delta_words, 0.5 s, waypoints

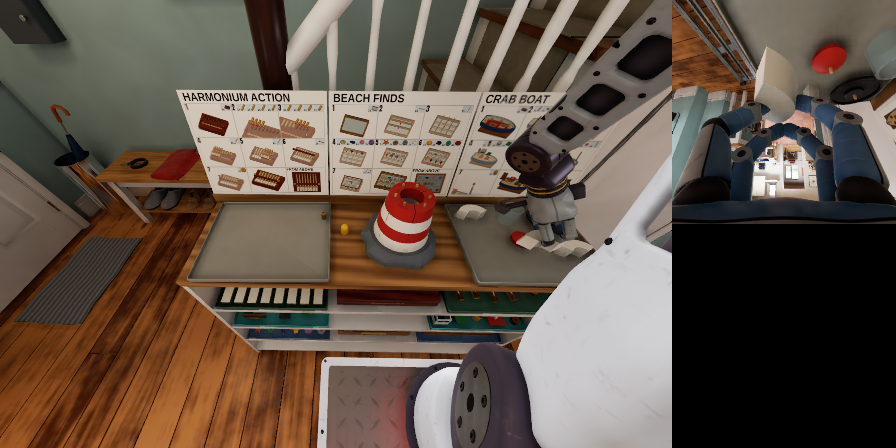R 503 412 329, 58 80 -13, 22 0 98, 21, tips 18 -19 145, 18 18 146, -18 4 145, -18 -5 145. Base. Camera 552, 0 76 66, 100 0 0

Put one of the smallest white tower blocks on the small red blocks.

R left 144 up 93 away 51 tipaway 1 cw 28 tipleft 1 close 15t500528485i500459475m500462471r500538472 B500500500
